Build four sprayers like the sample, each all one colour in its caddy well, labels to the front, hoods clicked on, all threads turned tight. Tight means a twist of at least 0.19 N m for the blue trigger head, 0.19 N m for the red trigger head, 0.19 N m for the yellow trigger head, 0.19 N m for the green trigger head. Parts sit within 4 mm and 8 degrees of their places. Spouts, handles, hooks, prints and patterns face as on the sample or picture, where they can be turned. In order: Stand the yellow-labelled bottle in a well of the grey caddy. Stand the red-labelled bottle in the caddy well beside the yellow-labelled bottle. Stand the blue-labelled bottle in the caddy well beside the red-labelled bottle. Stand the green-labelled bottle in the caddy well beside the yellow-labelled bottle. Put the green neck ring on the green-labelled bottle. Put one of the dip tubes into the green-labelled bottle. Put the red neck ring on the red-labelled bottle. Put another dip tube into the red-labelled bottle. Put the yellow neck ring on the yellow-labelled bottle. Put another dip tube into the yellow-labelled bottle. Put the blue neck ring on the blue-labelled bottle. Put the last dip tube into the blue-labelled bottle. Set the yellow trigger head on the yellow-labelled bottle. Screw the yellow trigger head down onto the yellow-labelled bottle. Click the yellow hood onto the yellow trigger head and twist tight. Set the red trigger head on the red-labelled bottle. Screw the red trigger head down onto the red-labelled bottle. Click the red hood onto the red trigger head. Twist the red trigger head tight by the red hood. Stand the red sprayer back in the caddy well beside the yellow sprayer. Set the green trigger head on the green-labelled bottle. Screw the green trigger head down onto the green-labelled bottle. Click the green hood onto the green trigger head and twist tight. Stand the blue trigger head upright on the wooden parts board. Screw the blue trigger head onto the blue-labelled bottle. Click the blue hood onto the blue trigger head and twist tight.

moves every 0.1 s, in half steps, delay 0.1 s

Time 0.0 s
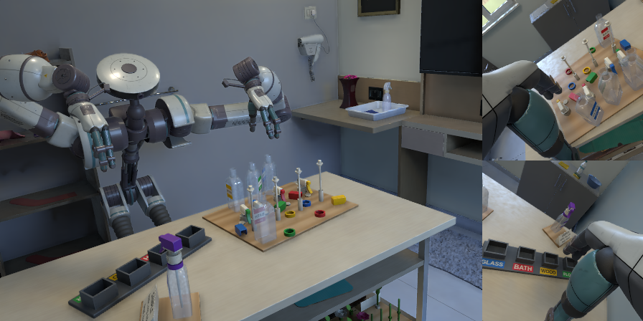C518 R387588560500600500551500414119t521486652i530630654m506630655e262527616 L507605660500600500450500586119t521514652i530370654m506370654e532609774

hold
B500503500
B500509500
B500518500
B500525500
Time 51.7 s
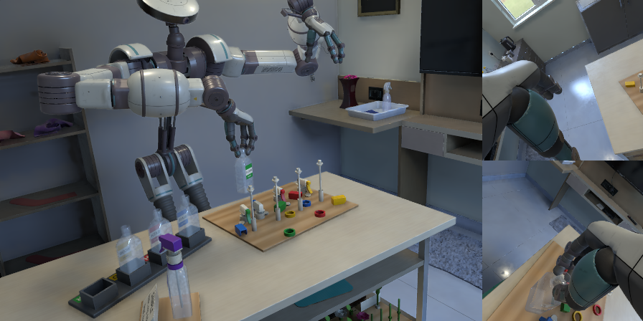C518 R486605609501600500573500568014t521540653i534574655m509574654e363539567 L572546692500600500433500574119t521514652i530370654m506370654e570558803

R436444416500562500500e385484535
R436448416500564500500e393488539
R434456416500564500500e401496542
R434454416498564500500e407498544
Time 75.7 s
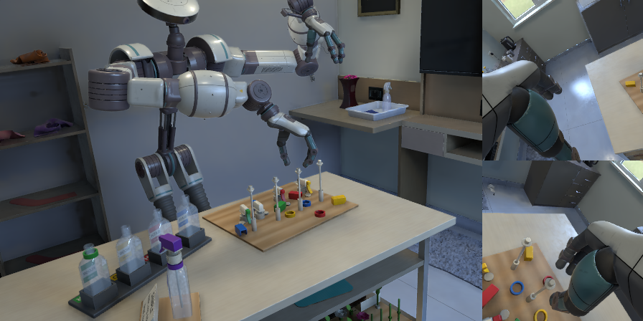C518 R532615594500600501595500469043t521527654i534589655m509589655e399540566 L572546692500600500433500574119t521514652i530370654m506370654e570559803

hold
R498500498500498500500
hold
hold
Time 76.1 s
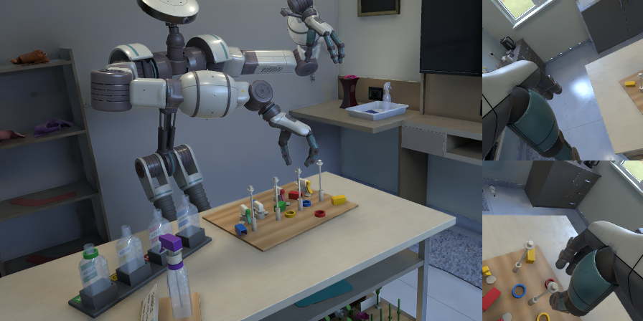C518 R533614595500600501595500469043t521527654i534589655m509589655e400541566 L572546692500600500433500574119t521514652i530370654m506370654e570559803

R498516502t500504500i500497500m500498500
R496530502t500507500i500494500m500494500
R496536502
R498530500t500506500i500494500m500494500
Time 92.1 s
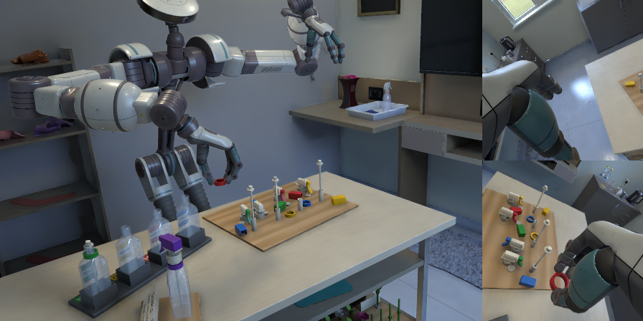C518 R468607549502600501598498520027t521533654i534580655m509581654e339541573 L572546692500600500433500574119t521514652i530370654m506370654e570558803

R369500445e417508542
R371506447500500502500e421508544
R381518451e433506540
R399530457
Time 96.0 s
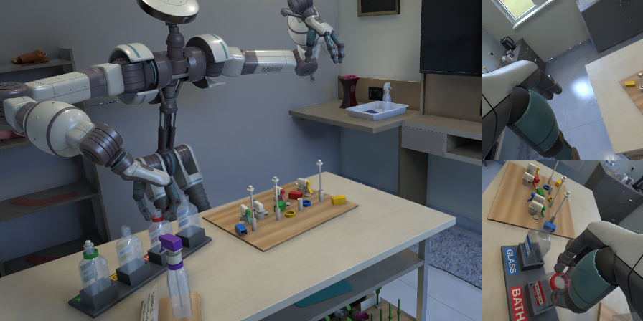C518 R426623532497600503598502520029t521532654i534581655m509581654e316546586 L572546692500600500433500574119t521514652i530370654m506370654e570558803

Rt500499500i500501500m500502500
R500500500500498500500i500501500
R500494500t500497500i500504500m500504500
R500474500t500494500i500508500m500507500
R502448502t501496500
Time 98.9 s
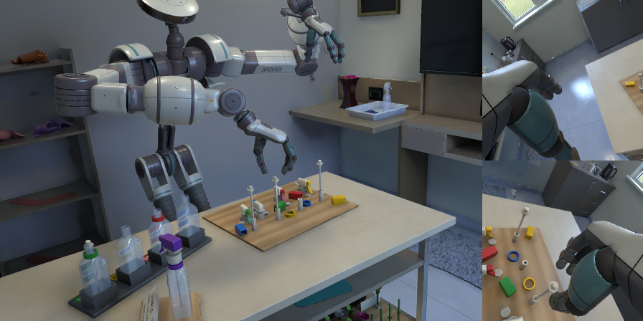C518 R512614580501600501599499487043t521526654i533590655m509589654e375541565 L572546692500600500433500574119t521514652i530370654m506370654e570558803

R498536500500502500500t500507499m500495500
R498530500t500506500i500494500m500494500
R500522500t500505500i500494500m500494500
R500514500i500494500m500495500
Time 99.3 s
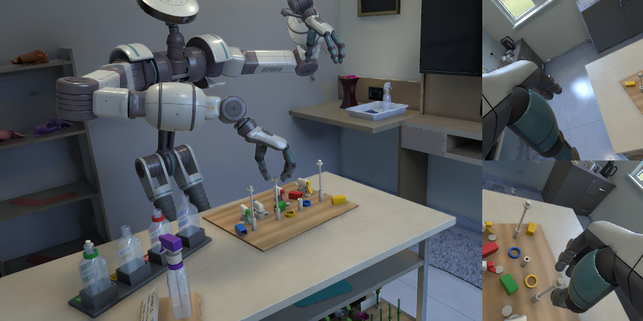C518 R512621580501600501599499486030t522534653i533583655m509584655e375544565 L572546692500600500433500574119t521514652i530370654m506370654e570558803

R500506500t500505500i500494500m500494500
Rt500505500i500494500m500494500
Rt500505500i500494500m500494500
Rt500501500i500499500m500494500
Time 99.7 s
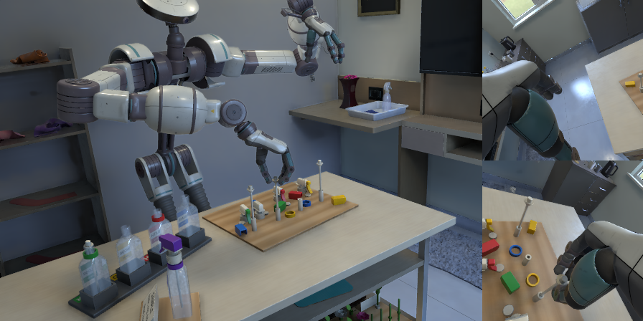C518 R512623580501600501599499486017t522539654i533576655m509577655e376545565 L572546692500600500433500574119t521514652i530370654m506370654e570558803

Rt500503499i500497499m500499499
Rt500507498i500496499m500499499
hold
Rm500498499
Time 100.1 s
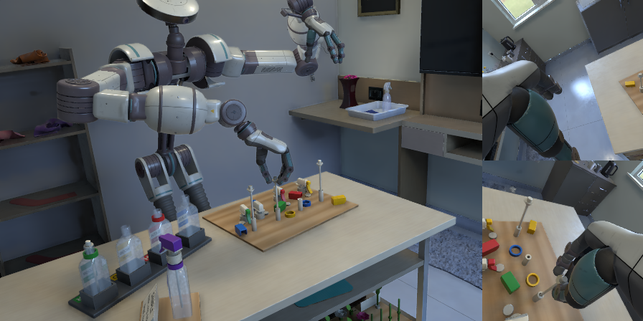C518 R512623580501600501599499486014t521540654i534574655m509574655e375545565 L572546692500600500433500574119t521514652i530370654m506370654e570558803

R500494500
R500474500e500482500
R500448500e496470500
R500418500t501506499e492460502
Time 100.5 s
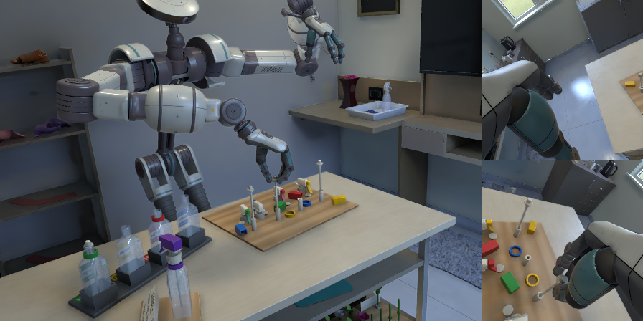C518 R512621580501600501599499486014t521540653i534573655m509574655e375544565 L572546692500600500433500574119t521514652i530370654m506370654e570559803

R496398500e488456504
R480384490500502500500e470452505
R459390479500506500500t502506498i499496498e452460507
R435400462500508500500e430464512
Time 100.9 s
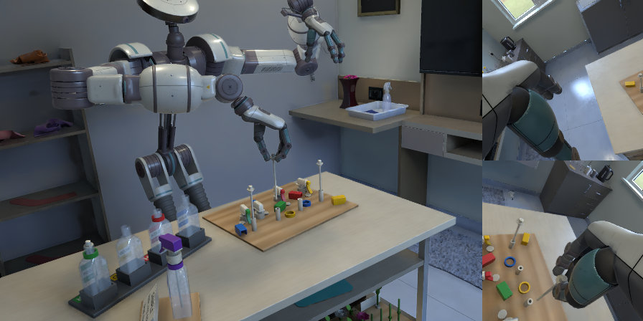C518 R511601579501600501599499485013t521540654i534574655m509574655e372535566 L572546692500600500433500574119t521514652i530370654m506370654e570558803

R417408452502510500500t502507498m500497499
R401422446502512500500
R393442441500512502500
R390452437500512502500e401502530
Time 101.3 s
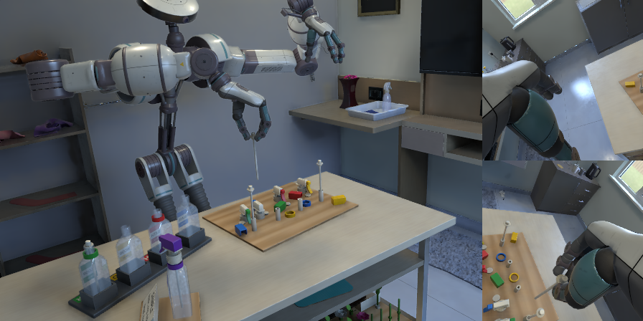C518 R495581571502600501598498478013t522541653i534574655m509574654e354530569 L572546692500600500433500574119t521514652i530370654m506370654e570558803

R388460435500512502500e399502535
R386470435502514502500e405512538
R384472435500514502500e407514542
R382490435500514502500e411520544
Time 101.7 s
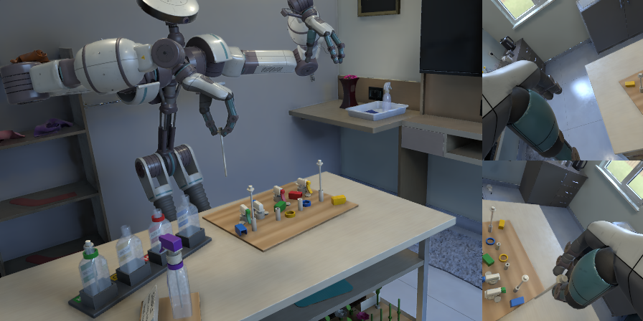C518 R471572558502600501595498470013t522541653i534573655m509574654e333531577 L572546692500600500433500574119t521514652i530370654m506370654e570558803

R382492433500512502500e417522546
R384504433500512502500e423524546
R388516435500514502500
R399532443500512500500
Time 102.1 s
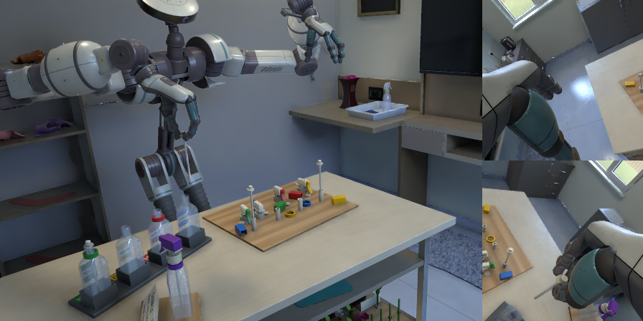C518 R446571544502600501592499461013t522541653i534573655m509574654e315536586 L572546692500600500433500574119t521514652i530370654m506370654e570558803

R415540452500510500500
R441544467
R465542479500504502500
R486526492
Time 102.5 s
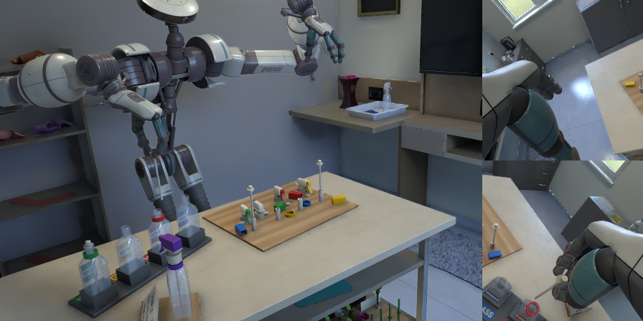C518 R428579534502600501589498454013t522541653i534573655m509574654e304541594 L572546692500600500433500574119t521514652i530370654m506370654e570558803

R498510498
hold
hold
hold
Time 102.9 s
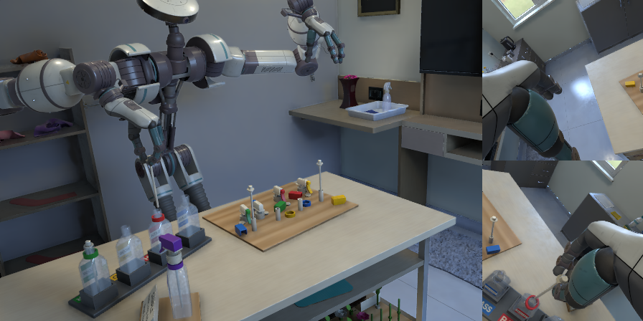C518 R427582533501600501589499454013t522541653i534573655m509574654e303541595 L572546692500600500433500574119t521514652i530370654m506370654e570558803

R498504500
R496508500
R496512500
R498512500
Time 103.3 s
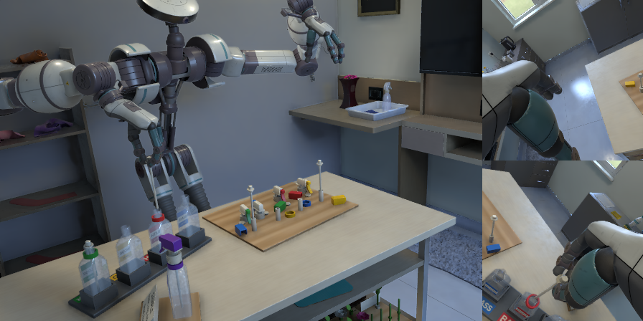C518 R426583533501600501589499454013t522541653i534573655m509574654e303541595 L572546692500600500433500574119t521514652i530370654m506370654e570558803

R500512500
R500508500
hold
hold
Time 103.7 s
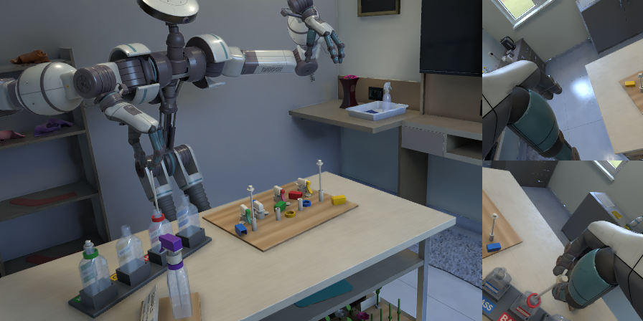C518 R426585533501600501589499454013t522541653i534573655m509574654e303542596 L572546692500600500433500574119t521514652i530370654m506370654e570558803

R500510498
R502526498500502502500
R502550498
R502568498498500500500
R500588500
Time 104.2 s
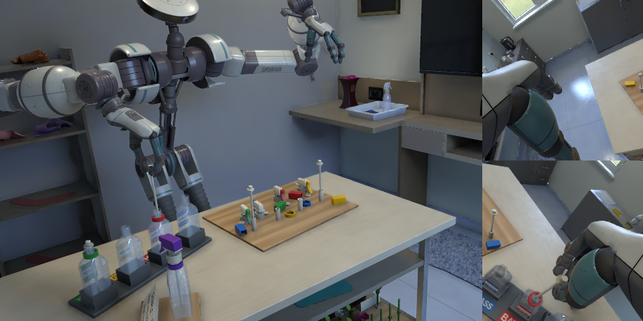C518 R426591532500600501588500453013t522541653i534573655m509574654e303542595 L572546692500600500433500574119t521514652i530370654m506370654e570558803

R498598502500500498500
R496588500
R496566498500500500500
R498546498
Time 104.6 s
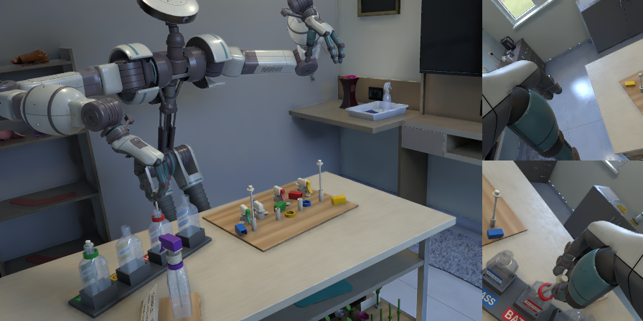C518 R426609532501600501588499453013t522541653i534573655m509574654e303544596 L572546692500600500433500574119t521514652i530370654m506370654e570558803

R500534500
R502518500
hold
hold
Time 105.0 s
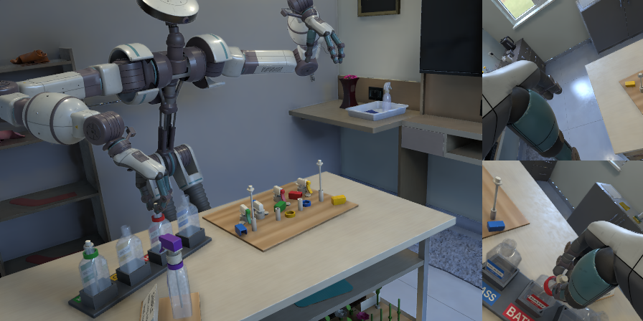C518 R426617532501600500588500453013t522541653i534573655m509574654e303545595 L572546692500600500433500574119t521514652i530370654m506370654e570558803

hold
Rt500503499i499498499m500499499
Rt500501500i500499500m500499500
R500498500t500499500i500501500m500501500
hold
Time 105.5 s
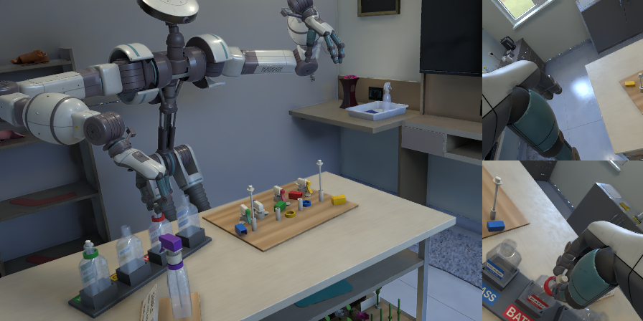C518 R426617532501600500588500453014t522540653i534574655m509574654e303545595 L572546692500600500433500574119t521514652i530370654m506370654e570558803

R500498500500498500500t500499500i500501500m500502500
R500496500i500502500
R500476500t500495500i500506500m500505500
R500454502t500492500i500509500m500508500
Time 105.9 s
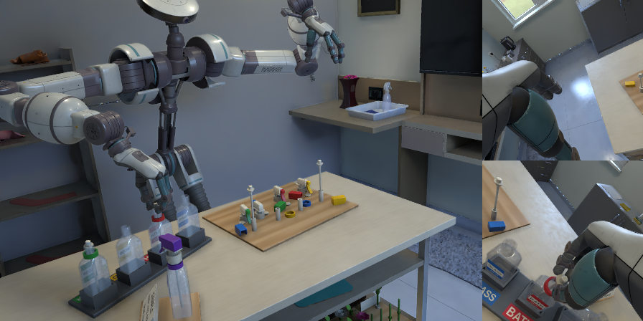C518 R426616532501600500589500454017t522538654i534576655m509576655e303545595 L572546692500600500433500574119t521514652i530370654m506370654e570558803

R508436506t500490500i500510500m500511500
R518432510502498498500t500490500i500510500m500511500
R543440523502496500500
R567458536500494500500e533484469
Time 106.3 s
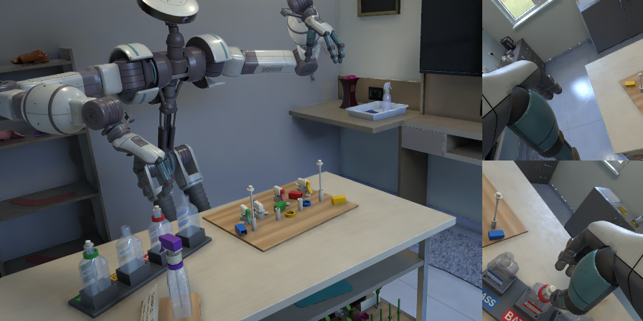C518 R428604533501600501589499454039t521528654i534587655m509588655e303544595 L572546692500600500433500574119t521514652i530370654m506370654e570558803

R595480550500490500500
R613492559500488500500
R618512565500488502500
R616522565500488500500e581488448
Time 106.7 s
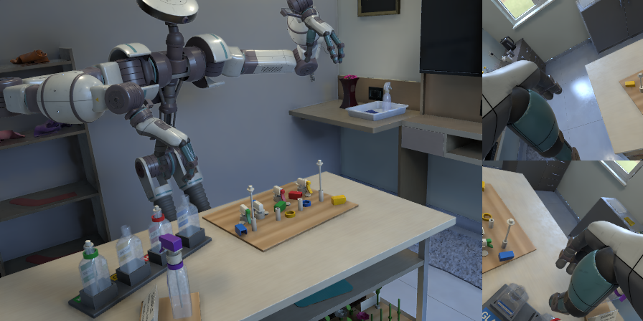C518 R445599543501600501592499460046t521525654i534591655m509591655e313541587 L572546692500600500433500574119t521514652i530370654m506370654e570558803

R616532565500488498500e587488450
R614538563500488498500e593494452
R612544563500488500500e599500454
R610552563500488500500e603506459
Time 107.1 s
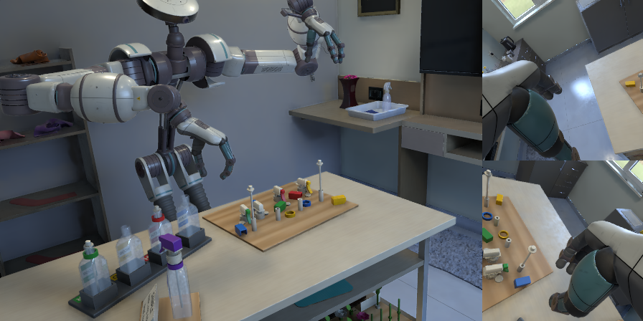C518 R470605556501600501595500468046t521525654i534591655m509591655e332539576 L572546692500600500433500574119t521514652i530370654m506370654e570558803

R611554561500490498500e607510463
R609558559500490498500e609516469
R605566559500490498500e611524475
R603568557498490498500e611528481
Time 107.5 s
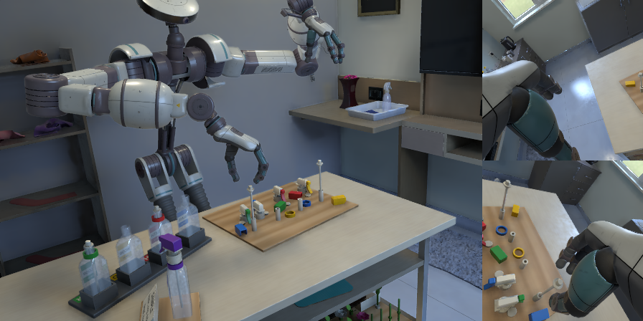C518 R493616569500600501597501475046t521525654i534591655m509591655e355541568 L572546692500600501433499574119t522514652i530370654m506370654e570559803

R595580554498490498500e608538487
R589588550500490498500e602546493
R577588540500492498500e590548500
R561586532500494498500e574550504
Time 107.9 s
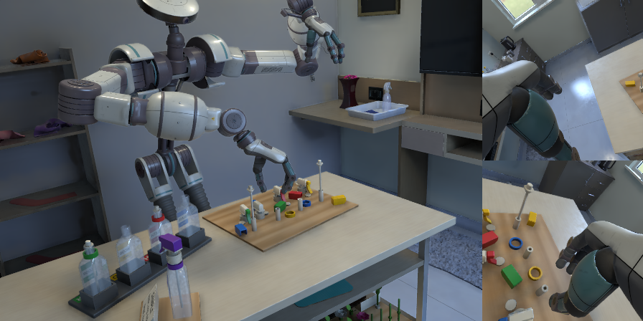C518 R513632580500600501598500483046t521525654i534591655m509591655e379547565 L572546692500600500433500574119t521514652i530370654m506370654e570559803

R539574521e550544505
R520560512498498498500
R508532502
hold
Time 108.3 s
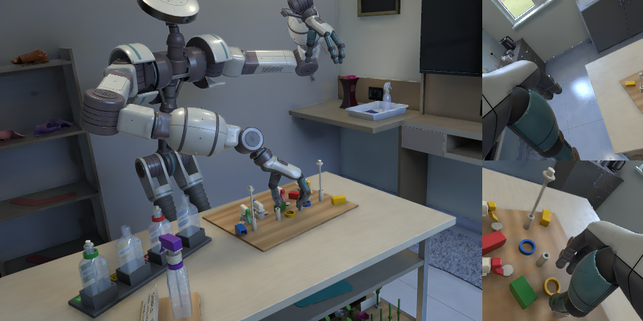C518 R523648586500600501599500486046t521525654i534591655m509591655e391556566 L572546692500600500433500574119t521514652i530370654m506370654e570558803

hold
hold
R498510500
R496522500502498500500
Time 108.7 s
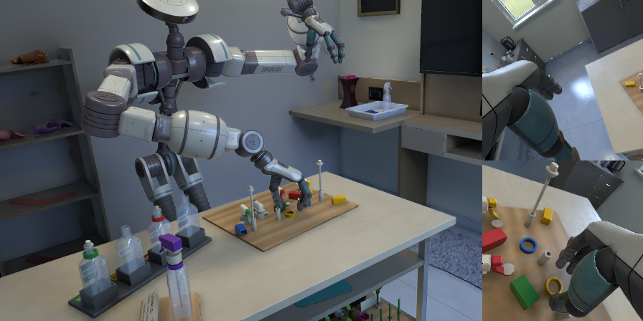C518 R523649586500600500599500486046t521525654i534591655m509591655e391557566 L572546692500600500433500574119t521514652i530370654m506370654e570558803

R496528500
R498524500
R498516502
R500508500
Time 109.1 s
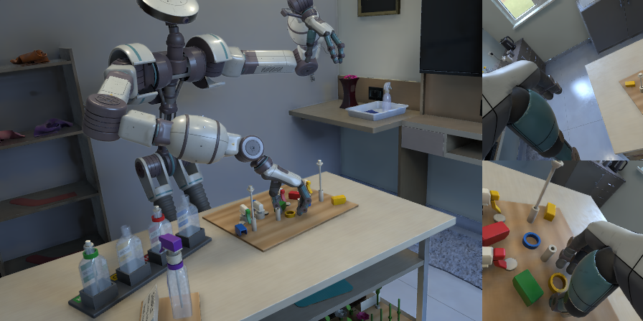C518 R523654586500600501599500487046t521525654i534591655m509591655e391560567 L572546692500600500433500574119t521514652i530370654m506370654e570558803

R500502500
hold
Rt500501500
hold
Rt500504500i499498500m500498500
Rt500507500i499494500m500495500
